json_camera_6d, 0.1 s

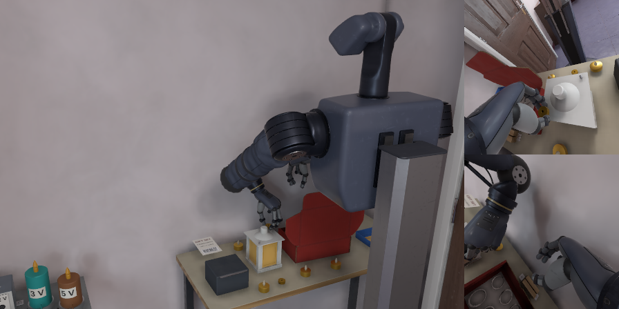R 256 113 1766, 0 95 32, -72 -23 66, 29, tips 15 25 125, 24 69 126, 6 69 125, -10 40 66, -21 39 60. L 136 267 1705, 0 94 33, -85 -18 49, 16, tips 16 -32 124, 23 -62 125, 6 -64 125, -10 -42 56, -22 -42 51. Camera 1721, 0 -95 -33
{"right": {"position": [0.256, 0.113, 1.766], "rotation": [-0.699, 0.229, -0.678, -0.716, -0.230, 0.660], "gripper": 0.029, "thumb": [0.015, 0.025, 0.125], "index": [0.024, 0.069, 0.126], "middle": [0.006, 0.069, 0.125], "ring": [-0.010, 0.040, 0.066], "little": [-0.021, 0.039, 0.060]}, "left": {"position": [0.136, 0.267, 1.705], "rotation": [-0.525, 0.279, -0.804, -0.851, -0.177, 0.495], "gripper": 0.016, "thumb": [0.016, -0.032, 0.124], "index": [0.023, -0.062, 0.125], "middle": [0.006, -0.064, 0.125], "ring": [-0.010, -0.042, 0.056], "little": [-0.022, -0.042, 0.051]}}

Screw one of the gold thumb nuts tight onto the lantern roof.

{"right": {"position": [0.256, 0.113, 1.765], "rotation": [-0.698, 0.229, -0.678, -0.716, -0.230, 0.659], "gripper": 0.029, "thumb": [0.015, 0.025, 0.125], "index": [0.024, 0.069, 0.126], "middle": [0.006, 0.069, 0.125], "ring": [-0.010, 0.040, 0.066], "little": [-0.021, 0.039, 0.060]}, "left": {"position": [0.137, 0.265, 1.704], "rotation": [-0.626, 0.246, -0.741, -0.780, -0.210, 0.589], "gripper": 0.001, "thumb": [0.014, -0.044, 0.120], "index": [0.023, -0.057, 0.123], "middle": [0.006, -0.058, 0.123], "ring": [-0.010, -0.044, 0.055], "little": [-0.022, -0.042, 0.051]}}
